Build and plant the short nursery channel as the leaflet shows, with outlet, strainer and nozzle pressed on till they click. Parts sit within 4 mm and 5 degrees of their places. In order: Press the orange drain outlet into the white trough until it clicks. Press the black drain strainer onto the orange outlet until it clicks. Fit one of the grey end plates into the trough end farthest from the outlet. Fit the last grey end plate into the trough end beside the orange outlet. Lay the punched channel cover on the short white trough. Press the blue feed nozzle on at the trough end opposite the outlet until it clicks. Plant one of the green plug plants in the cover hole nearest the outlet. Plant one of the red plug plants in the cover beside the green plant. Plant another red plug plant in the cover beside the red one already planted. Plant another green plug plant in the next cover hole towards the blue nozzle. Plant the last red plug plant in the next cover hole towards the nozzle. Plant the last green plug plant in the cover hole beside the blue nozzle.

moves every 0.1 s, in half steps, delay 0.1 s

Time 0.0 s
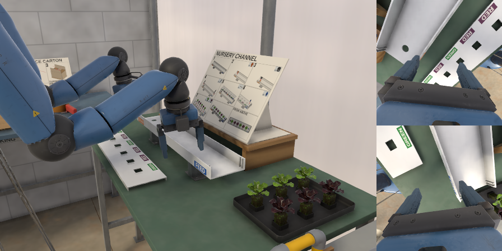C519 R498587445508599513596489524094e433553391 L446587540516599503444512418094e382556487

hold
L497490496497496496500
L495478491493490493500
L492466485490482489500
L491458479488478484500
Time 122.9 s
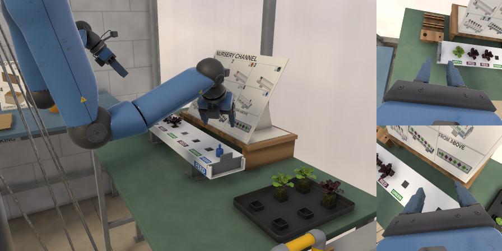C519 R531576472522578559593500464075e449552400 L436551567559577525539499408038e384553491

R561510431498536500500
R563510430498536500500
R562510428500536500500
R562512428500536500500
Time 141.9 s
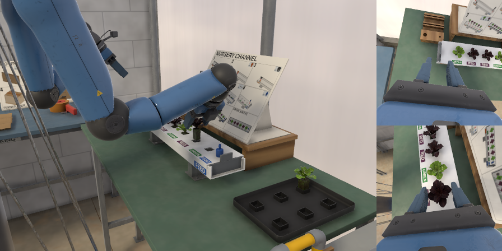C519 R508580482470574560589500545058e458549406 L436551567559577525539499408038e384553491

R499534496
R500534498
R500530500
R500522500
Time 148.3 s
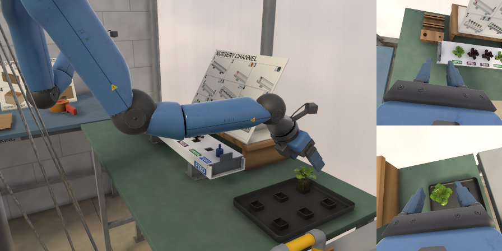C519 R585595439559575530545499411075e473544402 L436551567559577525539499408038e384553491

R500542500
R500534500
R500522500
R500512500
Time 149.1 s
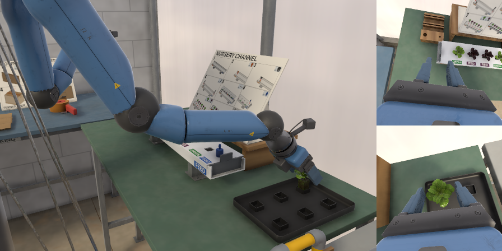C519 R585604439560575530545499411075e475543403 L436551567559577525539499408038e384553491

R500500498500500500496
hold
R498498500500500500497
hold
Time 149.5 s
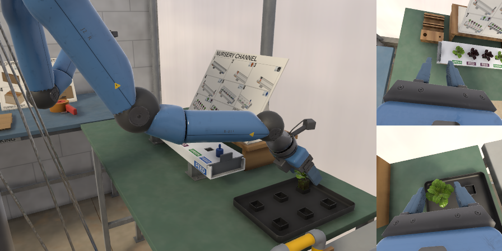C519 R585604439560575530545499411069e475543402 L436551567559577525539499408038e384553491

hold
R500500500500500500497
hold
hold
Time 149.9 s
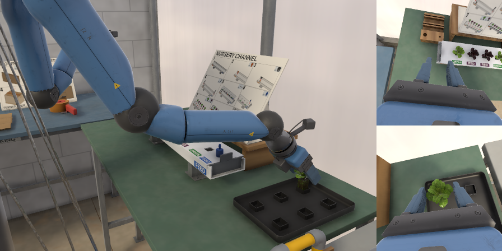C519 R585604439560575530545499411066e475543402 L436551567559577525539499408038e384553491

R500494500
R500476500500500500497
R496454501500498500496
R485438506500490500500
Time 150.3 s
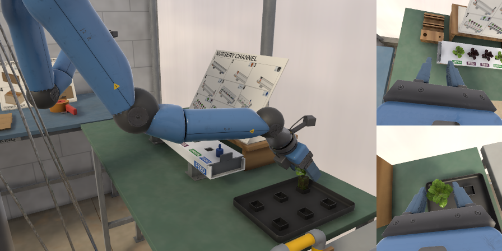C519 R585599439559575530546499411063e473544402 L436551567559577525539499408038e384553491

R473432512500482500500
R460444516500472500500
R451458521500466500500
R447470524502464500497
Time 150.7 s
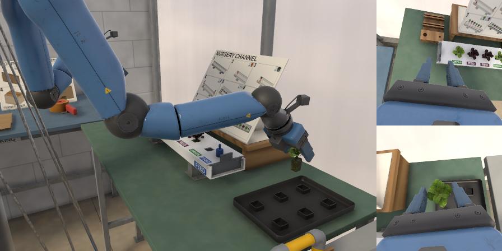C519 R577586443553575541562499422062e468546400 L436551567559577525539499408038e384553491

R445474522502462500496
R445478522500462500500
R445480522500462500500
R445482522500462502500
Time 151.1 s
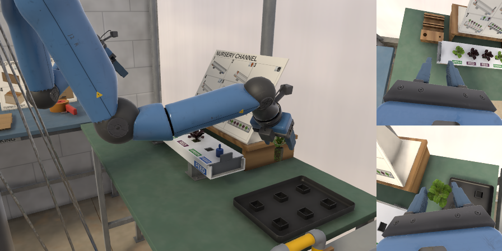C519 R564581448539574554582499443059e464548399 L436551567559577525539499408038e384553491

R444482520500462502500
R444484520500462500500
R444486520500464500500
R444486520500464502500
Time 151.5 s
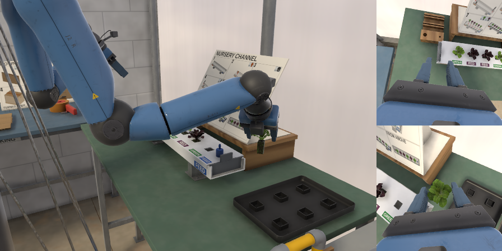C519 R552578453522575563595499468059e462548399 L436551567559577525539499408038e384553491

R444486520500462502500
R444488518500462500500
R444488518500462500500
R442490519500462502500
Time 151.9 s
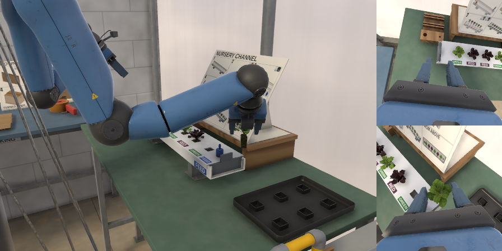C519 R540575457503575566600499496059e462549399 L436551567559577525539499408038e384553491

R442490517500464502500
R444492516500464500500
R444496516502462500500
R444498516500464502500
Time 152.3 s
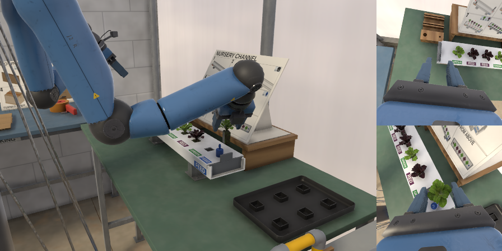C519 R527573461484575565597499525059e462548401 L436551567559577525539499408038e384553491

R447502514500466502500
R459512512500472500500
R473522506500482500500
R484522502500490500500
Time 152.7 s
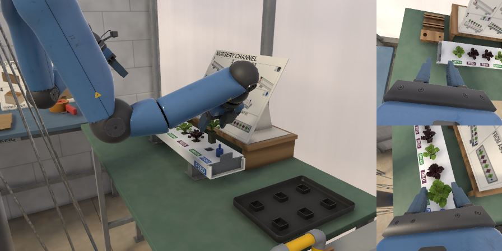C519 R518576464471575560590500544059e461549402 L436551567559577525539499408038e384553491

R496514501
R500508500
hold
R500502500
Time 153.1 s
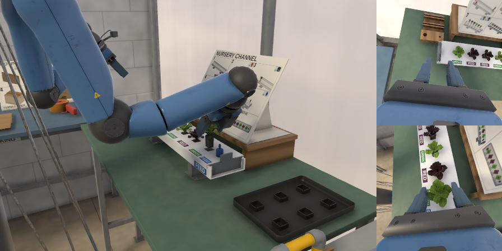C519 R517578464470575559589500546059e461549402 L436551567559577525539499408038e384553491

hold
hold
hold
R500514498500502502500
R499528496
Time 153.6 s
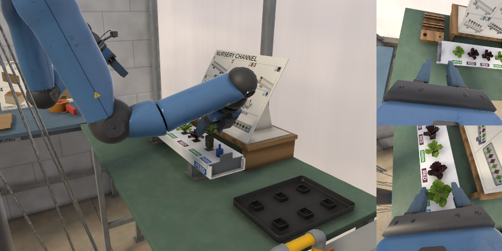C519 R517579464470574560589500545059e461549402 L436551567559577525539499408038e384553491

R500536498
R500536498
R500530500
R500522500
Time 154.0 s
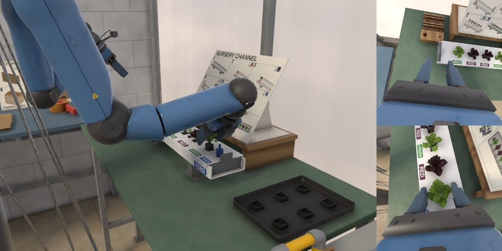C519 R517587463470574560589500545059e460549401 L436551567559577525539499408038e384553491

R500512500
R500506500
hold
hold
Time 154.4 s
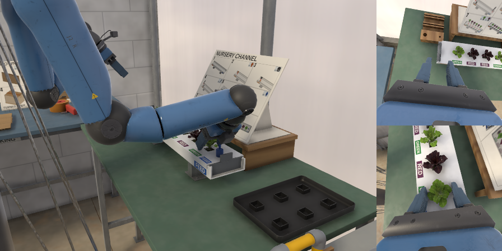C519 R517589464470574560589500545059e460549401 L436551567559577525539499408038e384553491

hold
R502500500
hold
R500500500
hold
